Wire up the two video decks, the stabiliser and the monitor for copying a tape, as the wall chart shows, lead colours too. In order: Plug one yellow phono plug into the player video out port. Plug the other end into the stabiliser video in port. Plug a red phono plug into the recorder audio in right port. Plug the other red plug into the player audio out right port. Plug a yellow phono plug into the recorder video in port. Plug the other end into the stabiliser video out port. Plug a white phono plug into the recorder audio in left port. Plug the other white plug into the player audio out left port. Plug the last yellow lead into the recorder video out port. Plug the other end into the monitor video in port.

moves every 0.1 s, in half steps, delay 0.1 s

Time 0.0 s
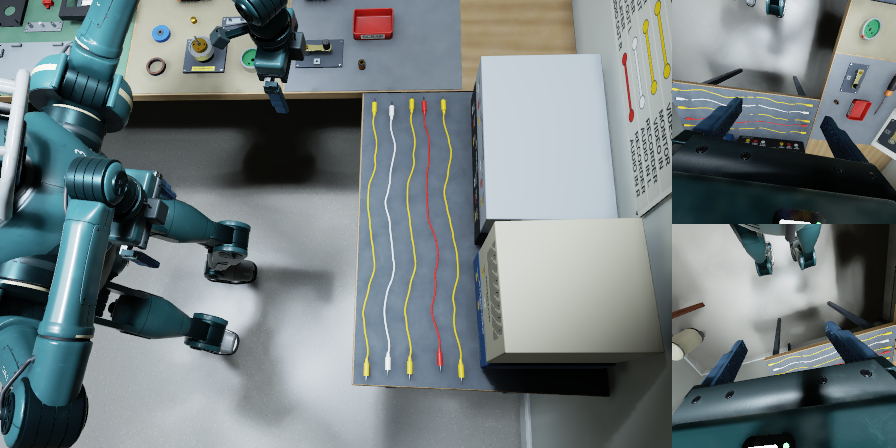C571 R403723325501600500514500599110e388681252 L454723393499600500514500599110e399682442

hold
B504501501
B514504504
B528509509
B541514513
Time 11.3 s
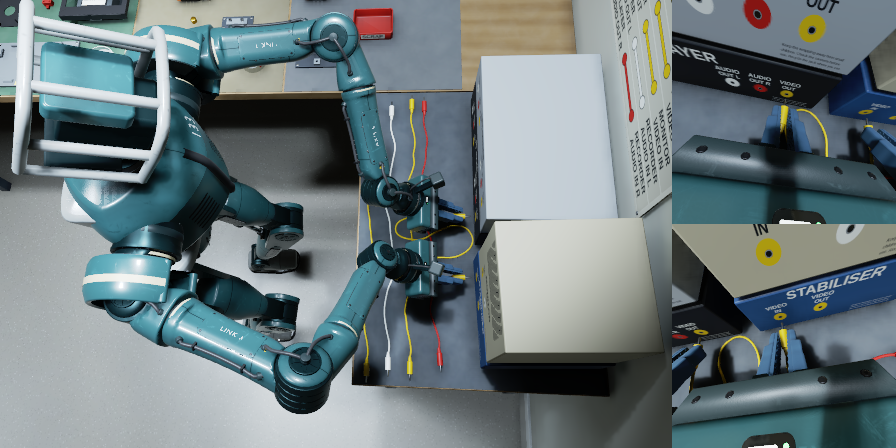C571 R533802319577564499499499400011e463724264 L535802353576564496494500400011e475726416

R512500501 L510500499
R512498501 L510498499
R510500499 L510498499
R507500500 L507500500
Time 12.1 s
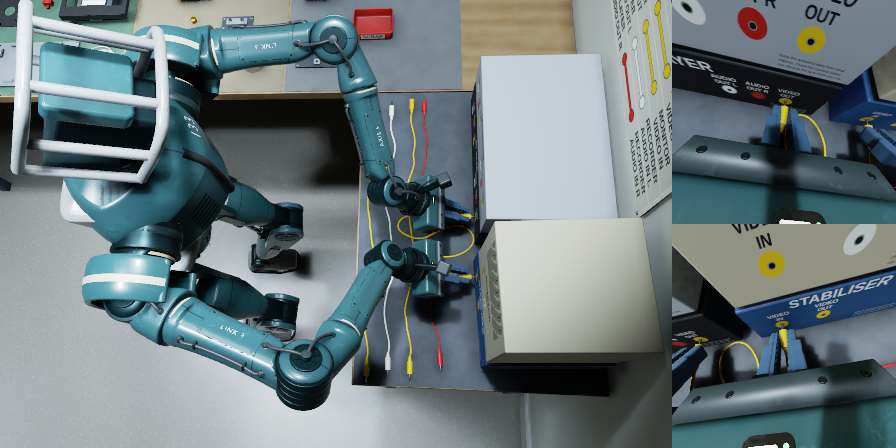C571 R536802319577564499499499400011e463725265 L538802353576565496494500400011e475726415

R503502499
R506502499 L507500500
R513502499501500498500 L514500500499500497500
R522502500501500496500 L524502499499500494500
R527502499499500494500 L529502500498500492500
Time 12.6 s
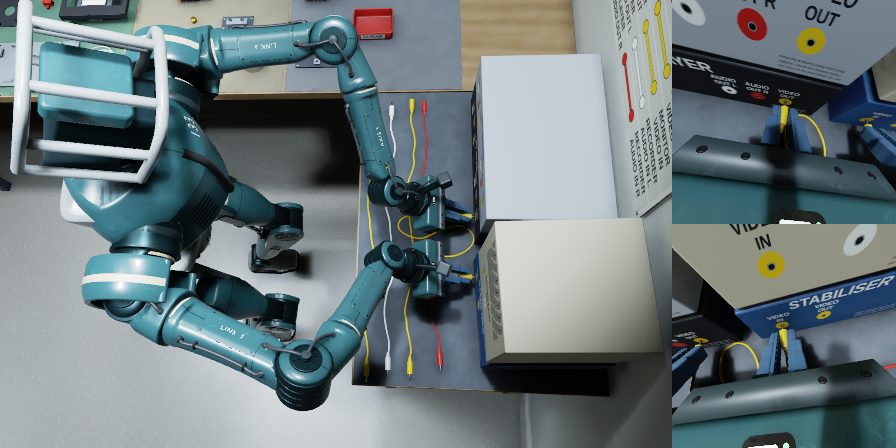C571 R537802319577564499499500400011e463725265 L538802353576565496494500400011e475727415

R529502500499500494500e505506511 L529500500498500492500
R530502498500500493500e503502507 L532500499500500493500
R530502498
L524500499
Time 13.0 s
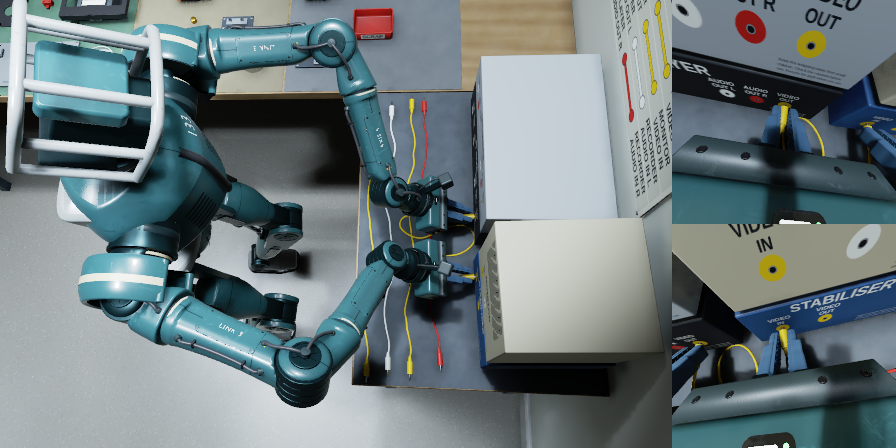C571 R538802319578563499499499400011e464726266 L540802353578563496495500400011e475728414

hold
hold
R513502499500500500500 L512500501500500500500
R501500498502500504500 L502498501499500504500
R498500499501500503500 L499500502
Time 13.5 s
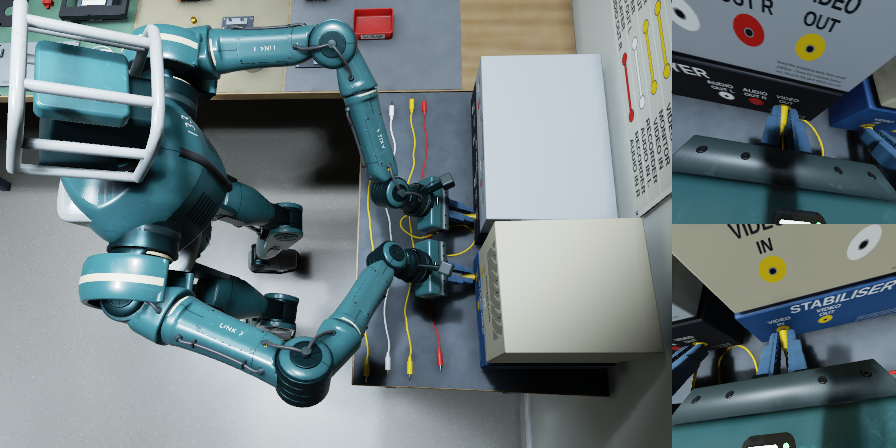C571 R538802319578563499499499400011e464726266 L541802353578563496495500400011e475728414

L499500502
L499500502500500500500
hold
hold
R506500499
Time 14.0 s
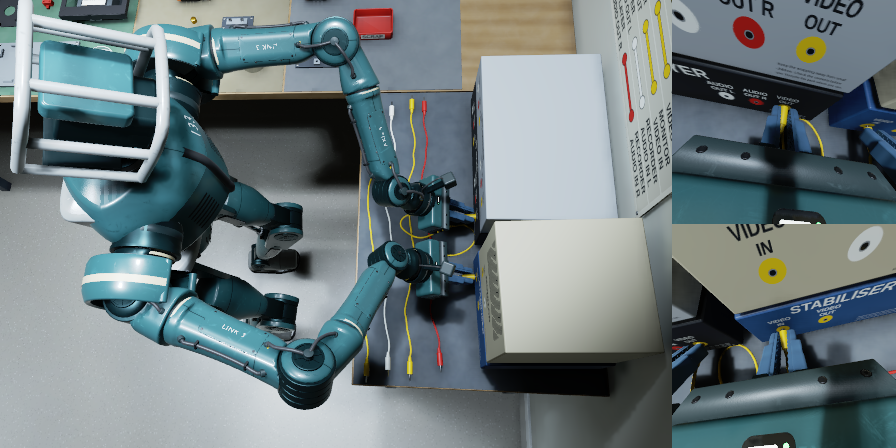C571 R538802319577564499499500400011e464725266 L541802353577564495494500400011e475727415

R513500499499500497500
R523498498500500493500
R530498498501500491500
R530496498
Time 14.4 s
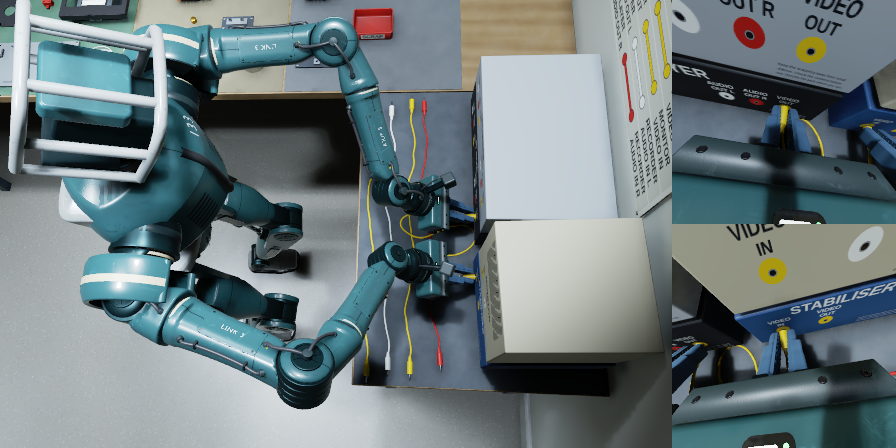C571 R539802319578563499500500400011e464726266 L541802353577564495494500400011e475727415

R526496498500502493500
hold
hold
R513498499500500500500e503492507 Le498498499
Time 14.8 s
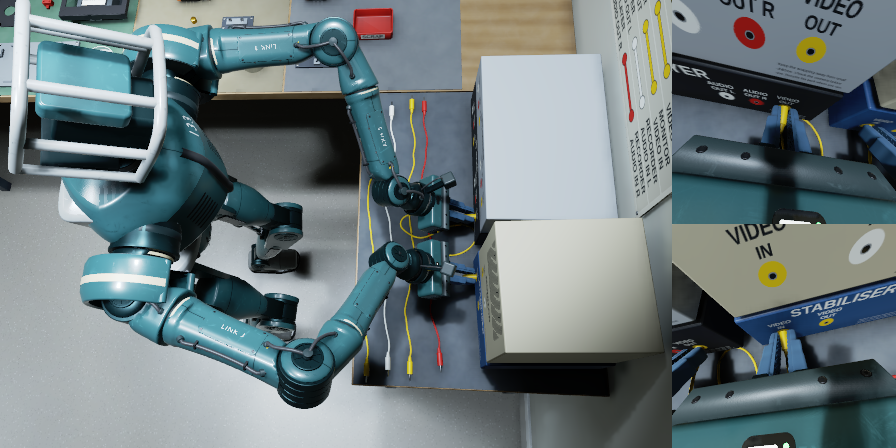C571 R539802319578562499499500400011e464727266 L541802353577564495494500400011e475727414

R500500500499500504500
R497502501
hold
hold
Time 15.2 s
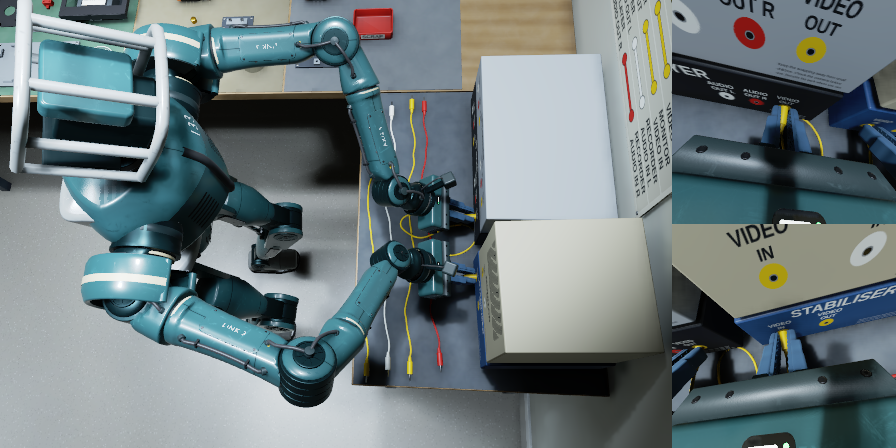C571 R539802319577563499499500400011e464725267 L541802353577564495494500400011e475727415

R497502501501500503512 L499500502502500501512
hold
hold
hold
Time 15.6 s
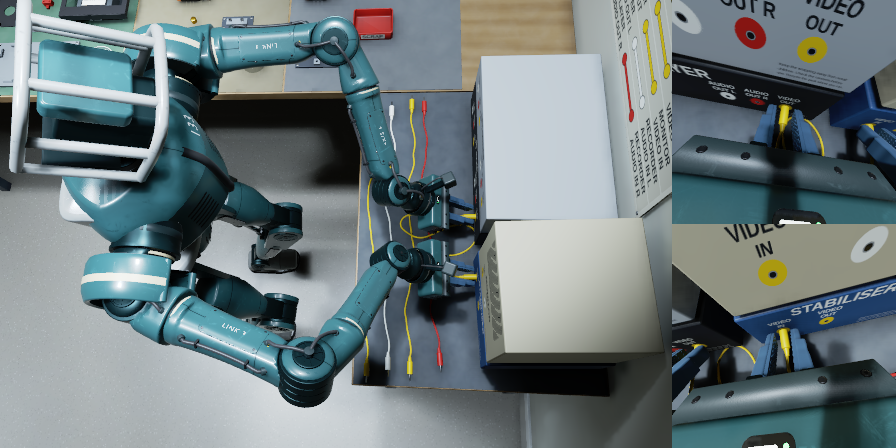C571 R539802319577564499499500400023e464725266 L540802353576564496494501400023e475727415

R498496499 L498498499
R486486500 L484488502498498499500
R466472497500502500500 L465472505498496499500
R440458486500508500500e482470469 L437456523500490500500
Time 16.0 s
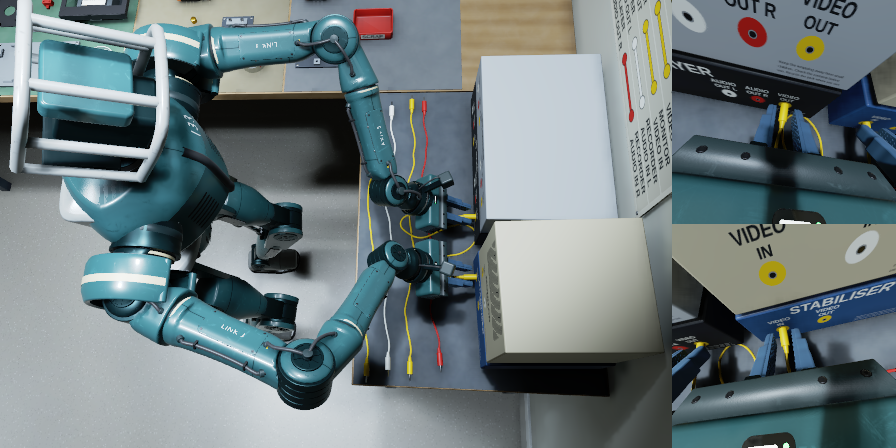C571 R537800319577564499499500400023e463724266 L538801353577564496495500400023e475726415

R421452474500516500500e477462466 L419448542500482500500e493452532
R433462463500532500500e486474478 L431460567500466500500
R460478456500546500500e501488506 L459478583500450500500
R484494456499554502500 L483498590501442503500
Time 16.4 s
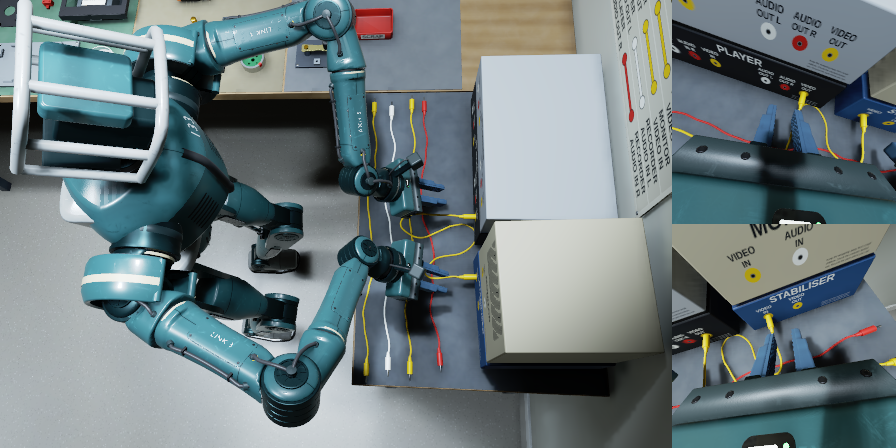C571 R523792313576564487483501402023e460718260 L524792363576564509513500401023e474718421

R495500458497556501500 L495504590501440503500
R498502460500556500500 L498506590500440500500
R501502462500554500500 L495506586500442500500
R503504463500554500500 L497506584500442500500
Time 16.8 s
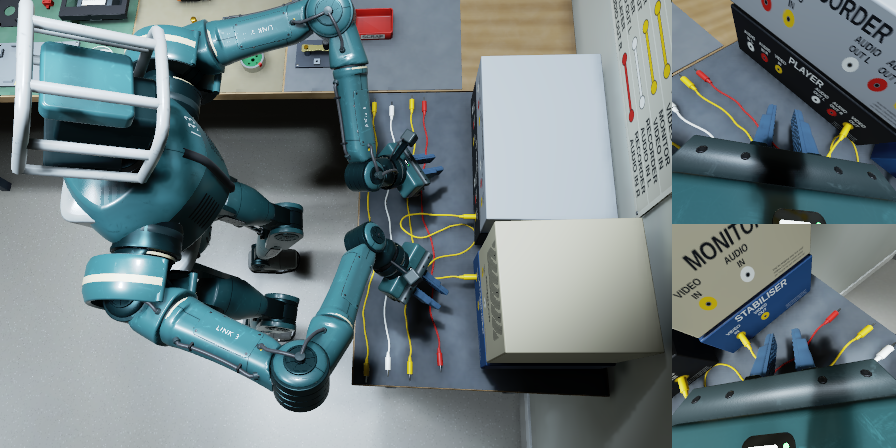C571 R522792304564564459446501416023e463720265 L523792382566564540552499415023e474720424

R503506463499554502500 L497506584502442501500
R502508465499554502500 L494506585502442501500
R502510465500554500500 L492504581500442500500e498514513
R501514467498554499500 L491508578500442500500e499514509
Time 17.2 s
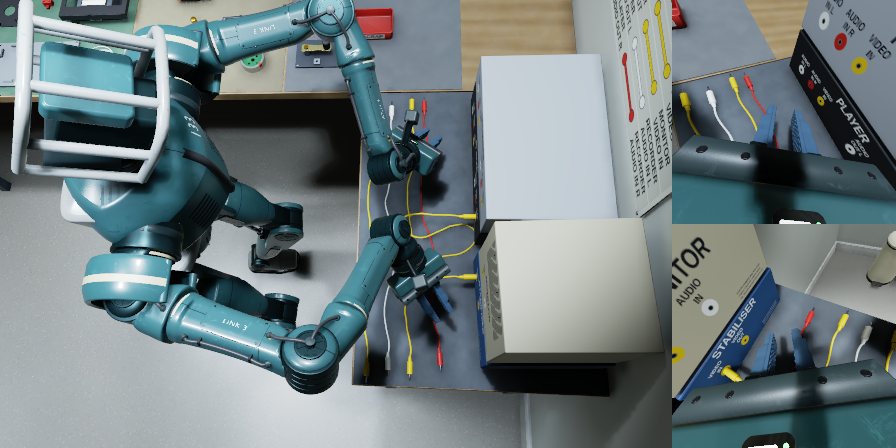C571 R523793297543565437418500443023e466725271 L522793399543564563583500444023e474723427

R499518468498554499500 L493514572500444500500
R496524471500552500500 L492528562500444500500
R496528473500550500500 L491536549500446500500
R496530481500538500500 L492536530500458500500
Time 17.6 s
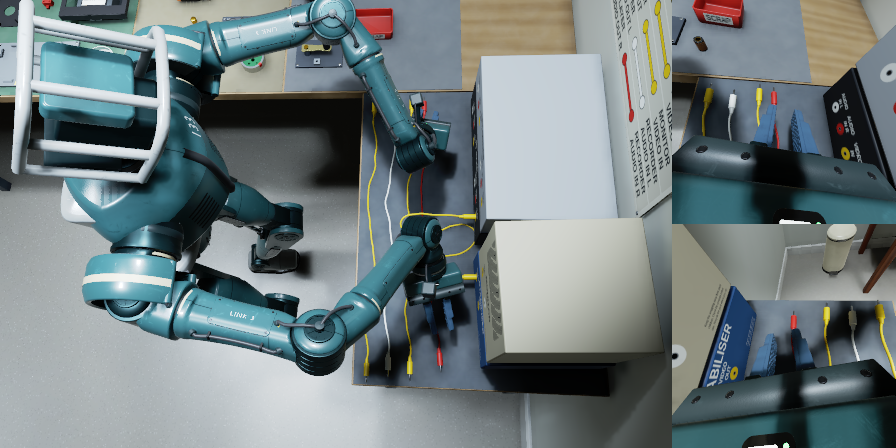C571 R522797290516564425402500479023e468731278 L520797414514564575598500482023e474728428

R498526489500526500500 L494528516500474500500
R497516493500514500500 L497516508500486500500
R498508496 L499510504
R499504497 L500504500500498500500
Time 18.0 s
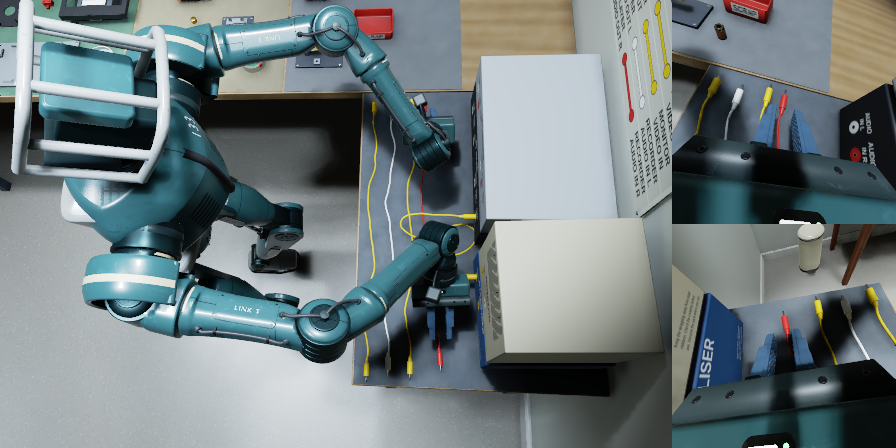C571 R522802288503564424400500496023e469737283 L519802417500564577600500500023e474734426

R501502498500500500500 L500502500
hold
hold
hold
R498512484 L499512512500504500500
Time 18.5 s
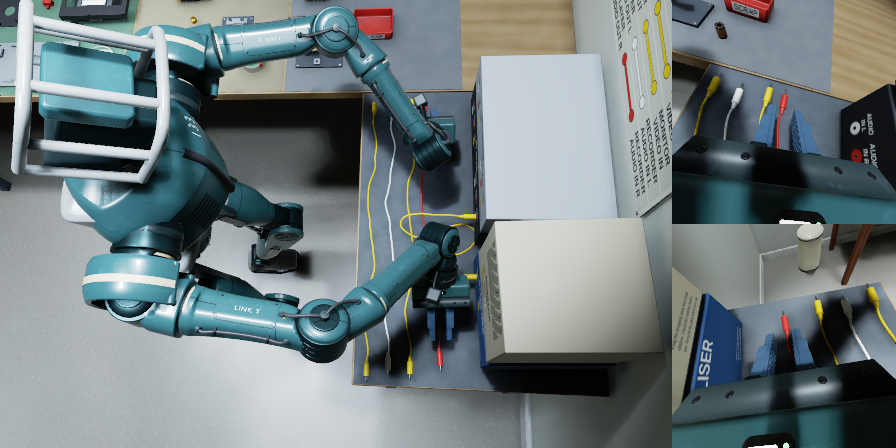C571 R522802288503564424400500497023e469737283 L519803417500564577600500500023e474735426

R498524467500498500500 L499524523500506500500
R499532458 L501532532
R500528464 L502528533
R502524472 L502524530
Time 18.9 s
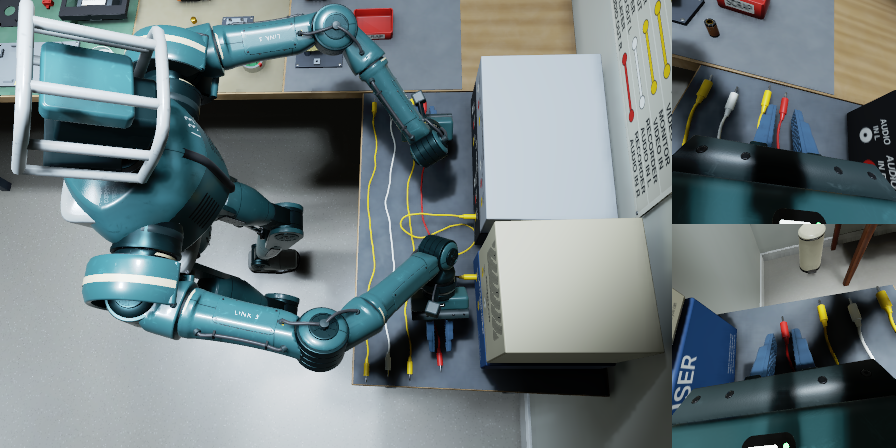C571 R522807281503564424400500496023e468739280 L519807422502564577600500497023e473736428

R502516479 L500516522
R501510488 L501510513
R500506493 L501506506
hold
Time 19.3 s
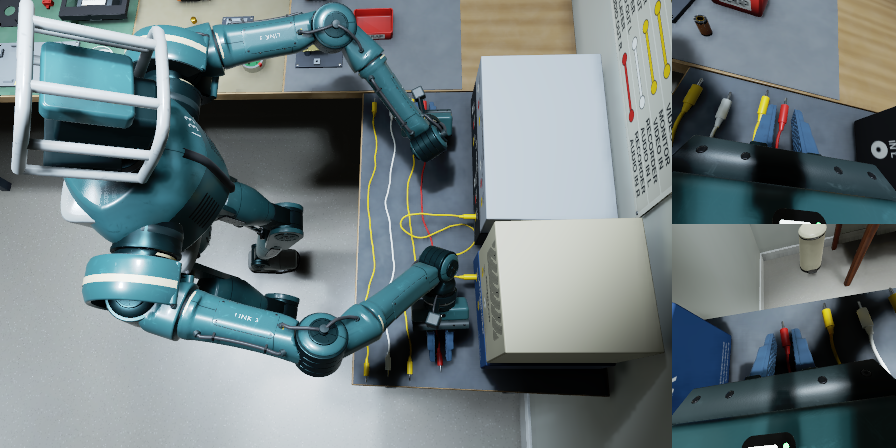C571 R522810278503564424400500496023e467741278 L519811426502564577600500497023e472738431

hold
L500500500
hold
hold
R500500500500500500477 L500500500500500500477
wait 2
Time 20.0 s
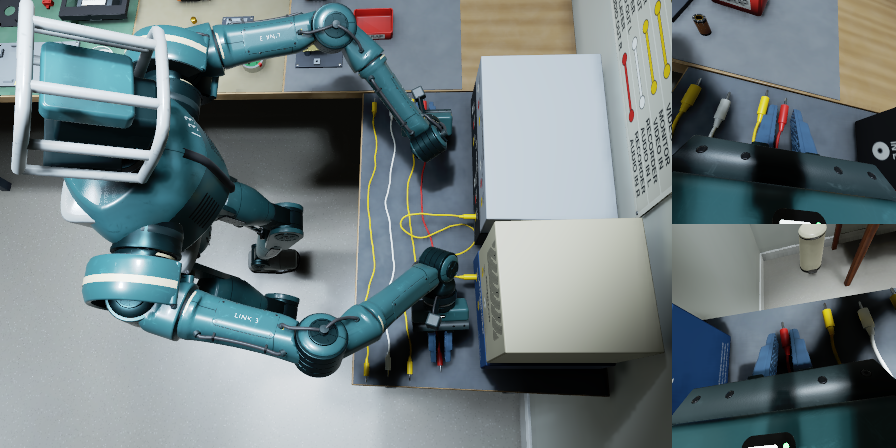C571 R522810277503564424400500496014e467741278 L519811426502564577600500497016e472738431

hold
hold
hold
R501490503500496500500e501484498 L499490497500506500500e502486504
R502472511500486500500 L501474491500516500500e499468512
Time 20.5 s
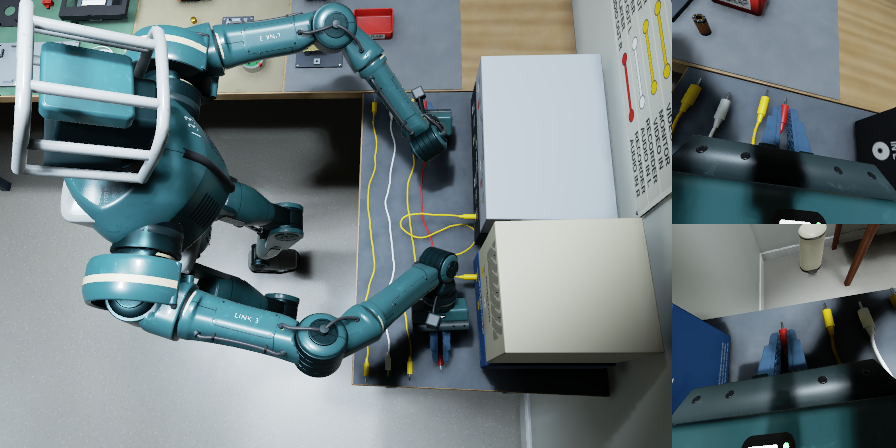C571 R522810277504564424400500495011e467741278 L519811426502564577600500497010e472738431

R504456529500472500500 L506454484500528500500
R505450557500458500500 L509442482500542500500
R504460584500448500500 L512440482500552500500
R501476607500444500500 L513444487500556500500
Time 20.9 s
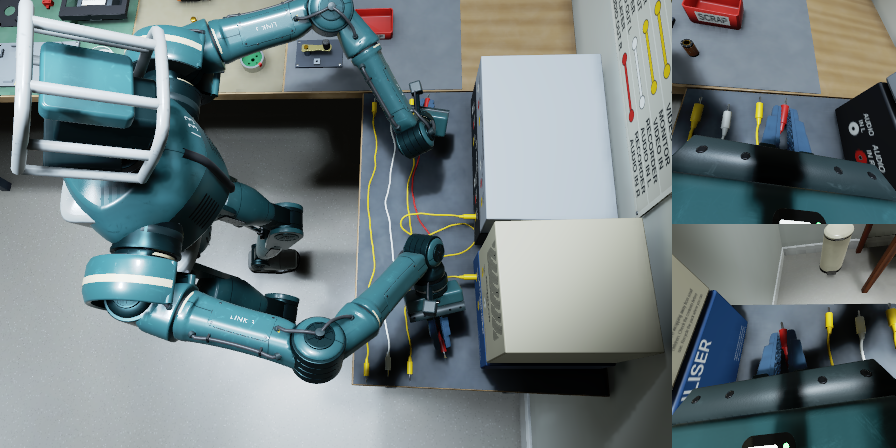C571 R523801286521564426404500472011e467733275 L521801423521564574596500473010e472730435

R499492617500444500500 L514450490500556500500
R500498623500444500500 L514454490500556500500
R500498623500444500500 L514458490500556500500
R499498624500444500500 L512458489500556500500e464460553
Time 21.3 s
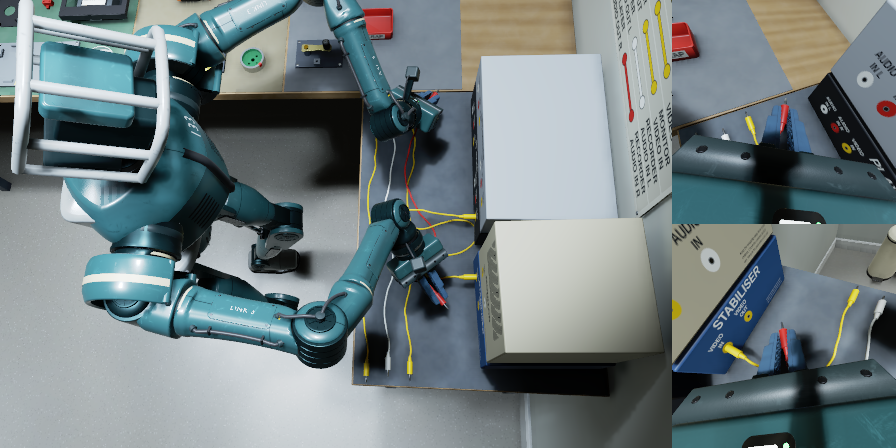C571 R523800310549564441423500436011e469730281 L523791420548564559578500437010e467720445

R498496626503444499500 L511458488500556500500e460460553
R496496625503446499500 L512458486501556498500e453482563
R496498625502444501500 L513460484501558498500e448500566
R495498626500444500500 L514464483500556500500
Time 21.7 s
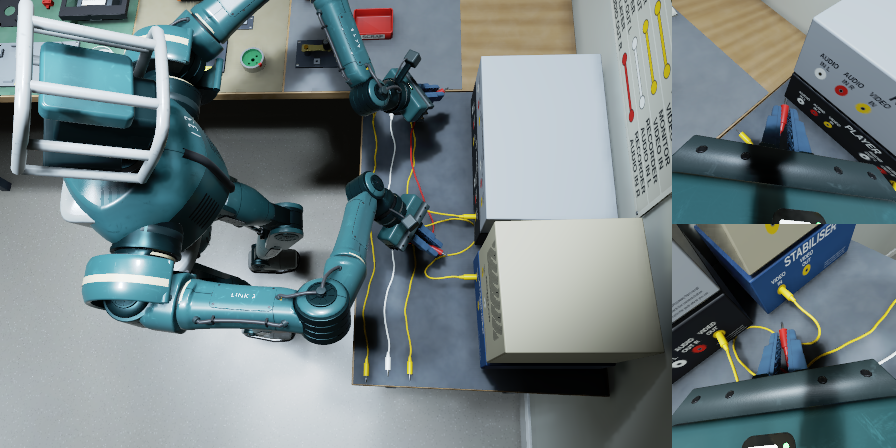C571 R522799337568564465454500411011e470728290 L526782418568564535546500411010e459714457

R509502619500446500500e500494546 L521470476500556500500
R539512603503454499500 L529480467500556500500
R556516571503466499500 L534494467500548500500
R550516536500480500500 L531508472500532500500
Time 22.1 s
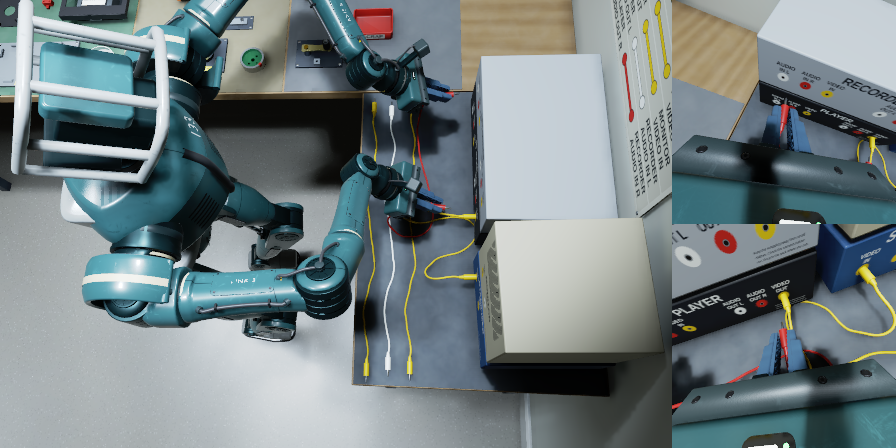C571 R526800360576564491488500401011e470728300 L531777412576564506507500400010e450713466

R535512512500492500500 L523512480500518500500
R522506503 L514510486500508500500
R512504501 L507506493
R504502501500500500500 L504502498
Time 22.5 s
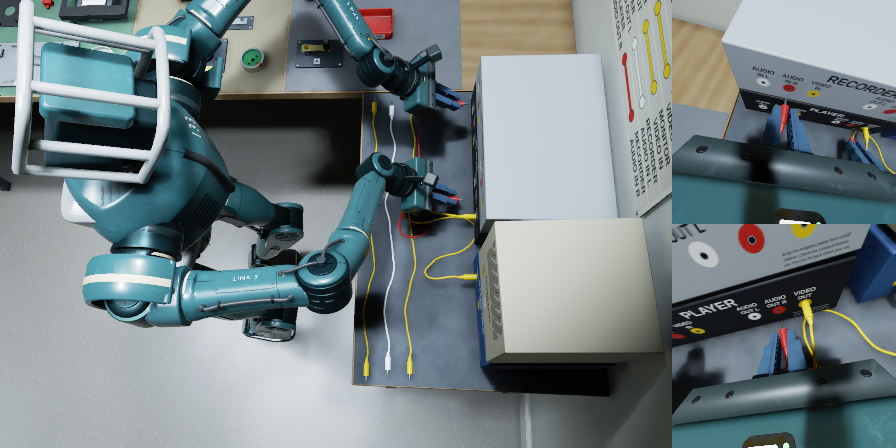C571 R533802364577564496494500400011e470731303 L535779408576565497495500400010e451714466

L503500499500502500500
R501500498
hold
hold
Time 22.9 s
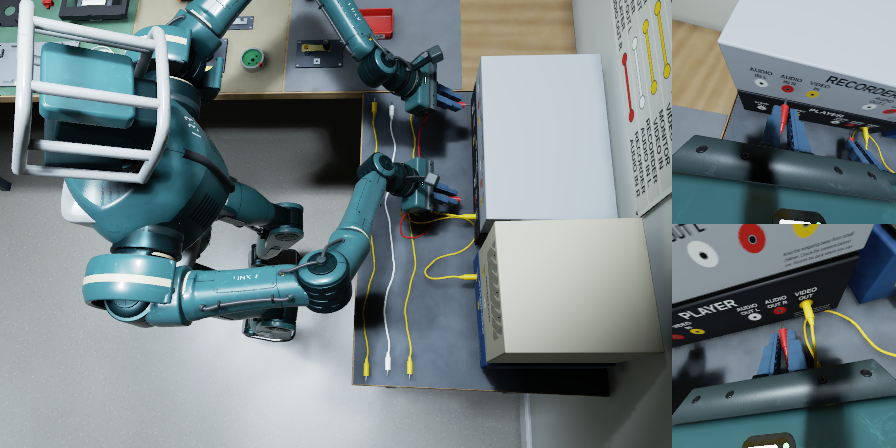C571 R533802363577564496495500400011e470731303 L536779408576565496494500400010e452714465

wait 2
R507498500 L504500501
R514496500500498500500 L510500499
R516496501 L513500499
R514498500 L513500499
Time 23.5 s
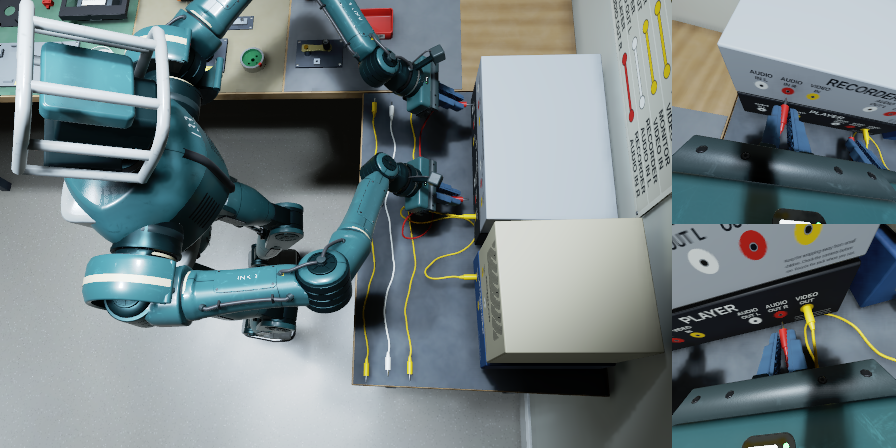C571 R535802363577564496495500400011e470731303 L537779408576565496494500400010e452714465

R513500499 L511500498
R510500499 L511500498
R510500499 L510500499
R510500499 L509500501
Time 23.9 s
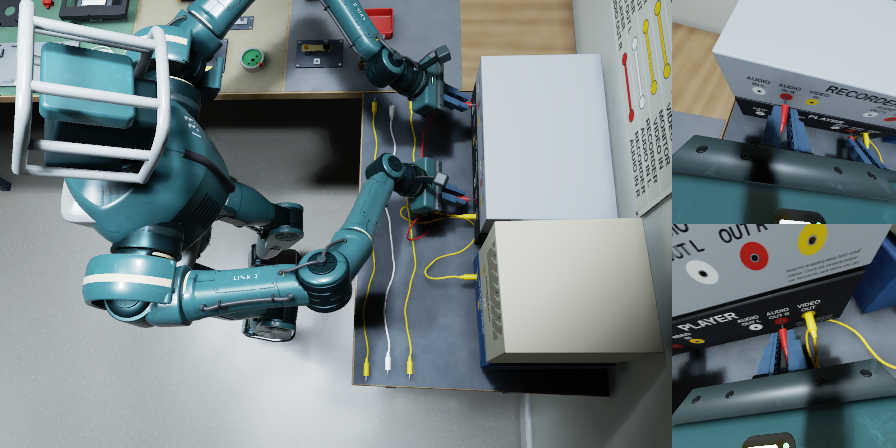C571 R538801363577564496495500400011e470732303 L539779408576565496495500400010e453714464

R509500501 L507500500
R507500500 L507500500
hold
hold
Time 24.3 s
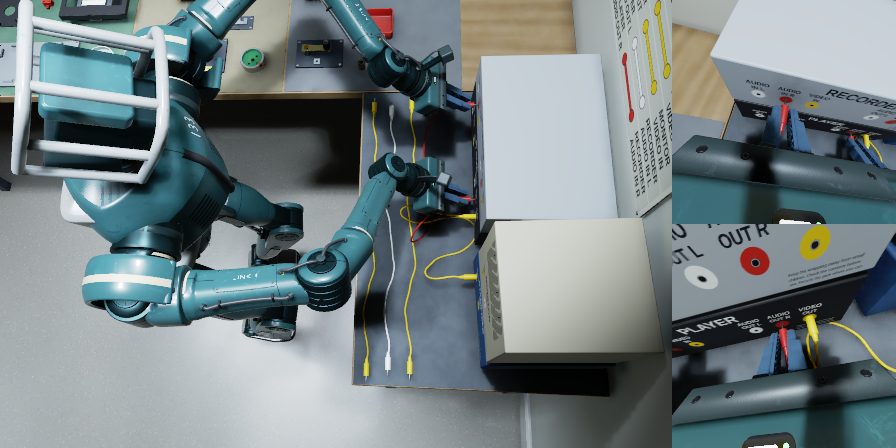C571 R539802363576564496495500400011e470732304 L540779408576565496494500400010e454714463

R514500500501500498500 L514500500499498497500
R524500499501500496500 L524500499499500494500
R527500499500500493500 L529500500500500493500
R527500499501500491500 L529500500498500492500
R527500499500500493500 L529500500500500493500
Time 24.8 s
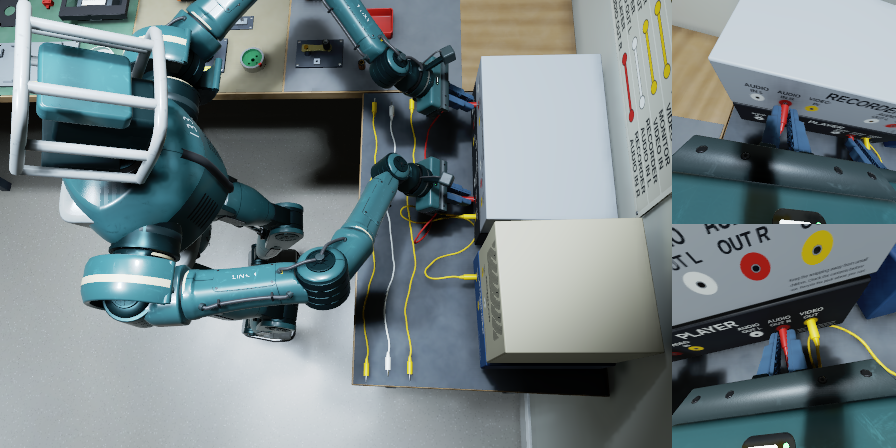C571 R541802363577563496495500400011e470733305 L542779408577564496495500400010e455715462

L529498500500500493500
R524500499
hold
hold
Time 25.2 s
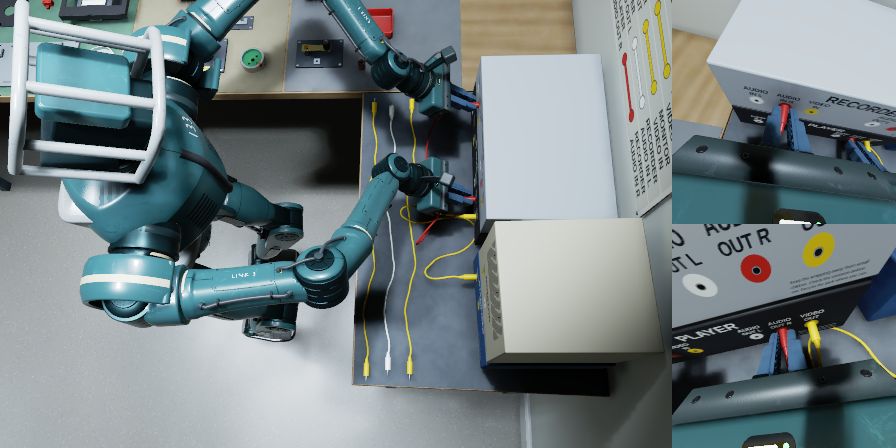C571 R541802363578563495495499400011e470734305 L543779408578562496495500400010e455715462

R512500501501498498500 L512498501500500500500
R500498500502498504500e501486496 L500498500499500504500e498488499
R497498501 L497498501e497488501
hold
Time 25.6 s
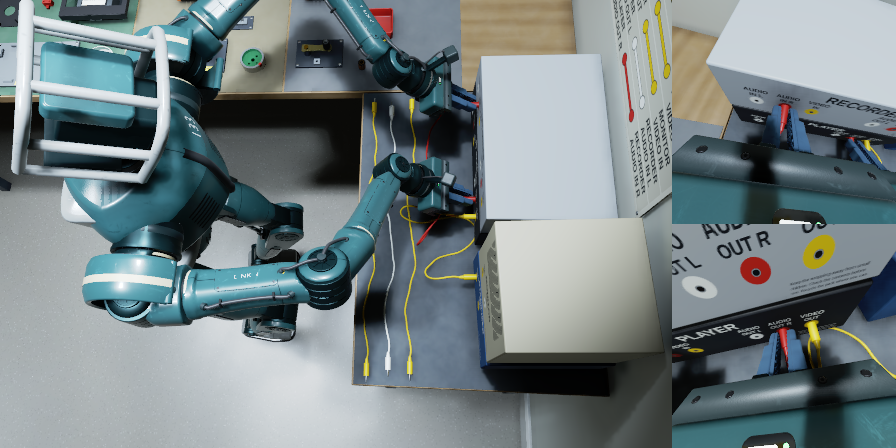C571 R541802363576564496495500400011e470733305 L543779408576564496495500400010e455714462

R500500500500500500500
hold
hold
R500500500500500500512 L497498501500500500512
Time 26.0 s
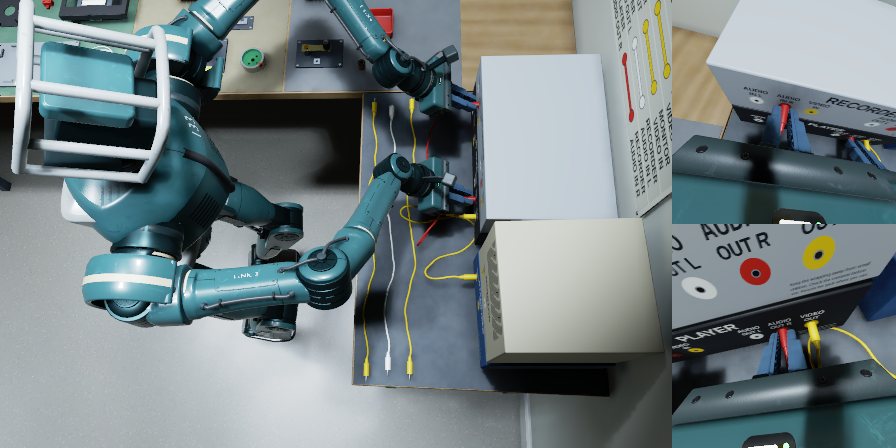C571 R541802363576564496495500400011e470732305 L543779408577564496495500400010e455713462

hold
hold
hold
R497498501 L499500502
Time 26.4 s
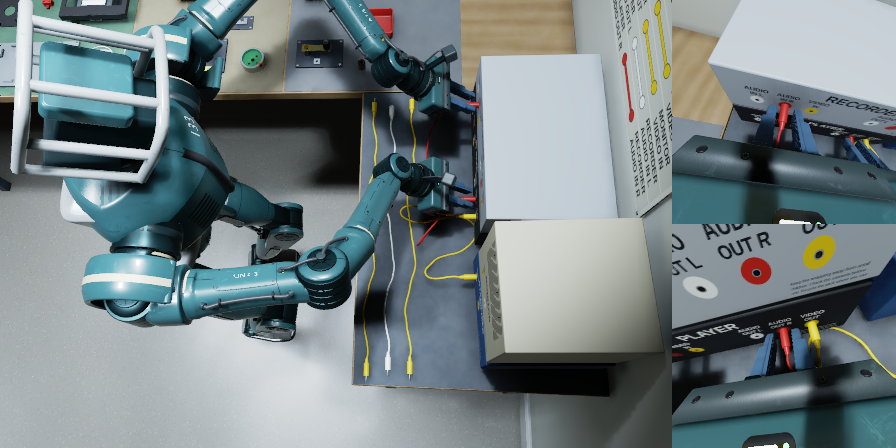C571 R541801363577564496495500400023e470732305 L542779408577564496495500400022e455713462

R483486501 L484488502
R465472496500502500500 L465474505500498500500
R436456484500508500500 L437458518500490500500
R417450466500516500500 L422454530500478500500
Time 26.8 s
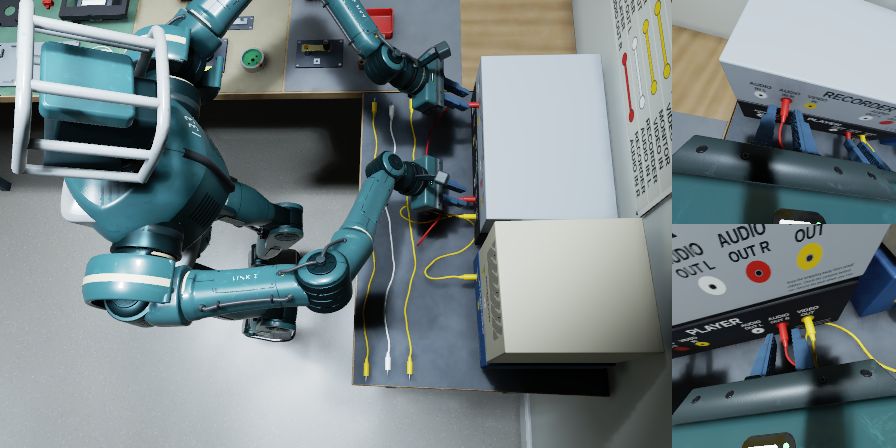C571 R536798362576564496494500400023e470729303 L538775409577564497496500400022e453712464

R424458434500532500500e499462461 L431472528500462500500
R442478403500548500500e498472467 L452496521499450502500
R463494386497556501500e498488467 L469514513499444502500
R475502382497558501500 L474522509501442503500
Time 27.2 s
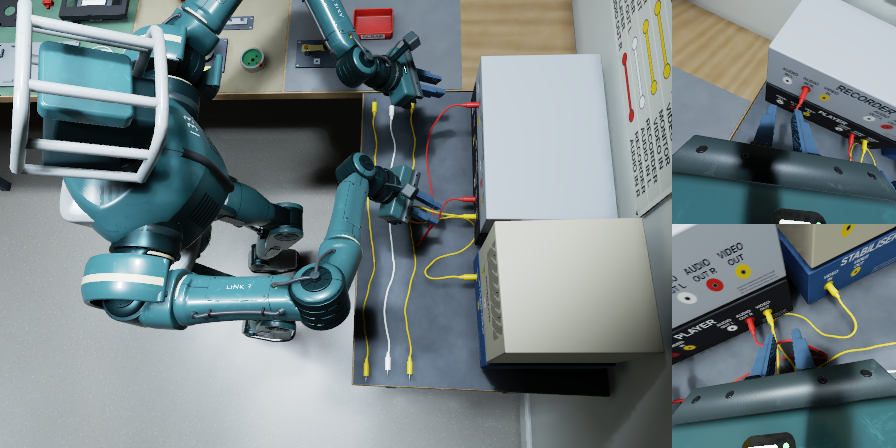C571 R521791347573564477469501405023e470722295 L525771414574564518524499403022e449710467

R479504385499558502500 L477522506502442501500
R477508383500558500500 L478524504500442500500e551504438
R477506383500558500500 L479524503500442500500e548508436
R476506385499558502500 L479526503500444500500
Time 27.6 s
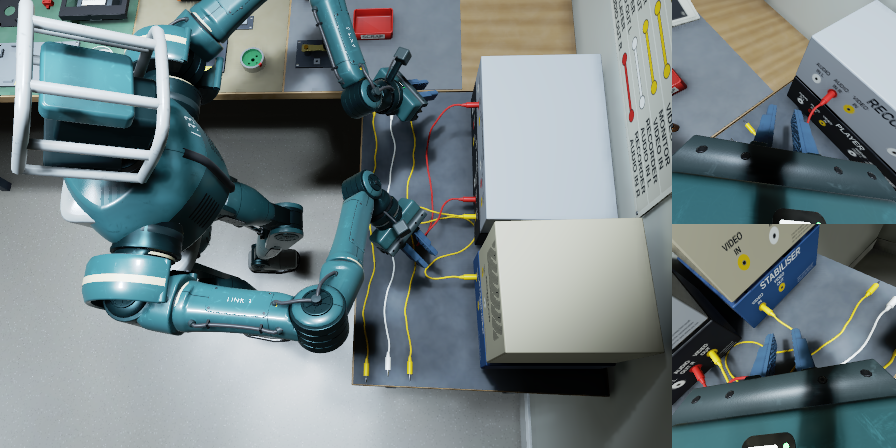C571 R517792323558564450434501425023e469723286 L520775416560564547562499421022e459710455

R476504388499556502500 L477530502500444500500
R476504392497556501500 L477534502500442500500
R475506394497556501500 L477540502499442502500
R475514401500556500500 L481550504499444502500
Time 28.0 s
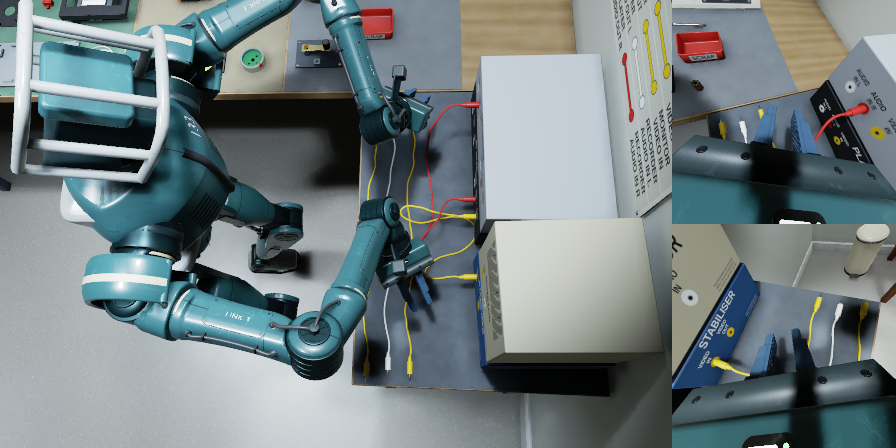C571 R512792300532564431409500458023e467725276 L515782416536564568588500453022e467715443

R476526417500556500500e493520474 L483572508500448500500
R482538437499554502500 L486588510500454500500
R488538463499542502500 L491576511500466500500e511548469
R492528483500526500500 L496550507500480500500e504530483
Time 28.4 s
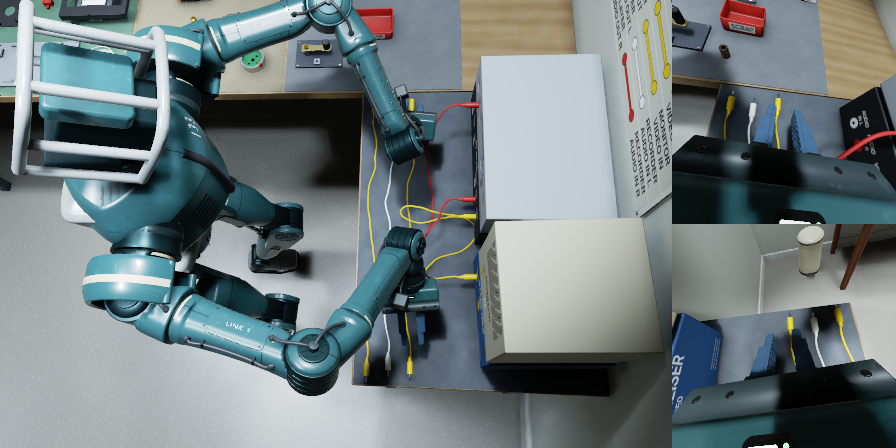C571 R507799284503564424400500496023e466730271 L512797418509564576599500488022e472728435

R496516492498514499500 L499526504500490500500e502514489
R498510496 L498518503e501510496
R500506500500502500500 L502508501e499506502
L500504500498500499500e500502500
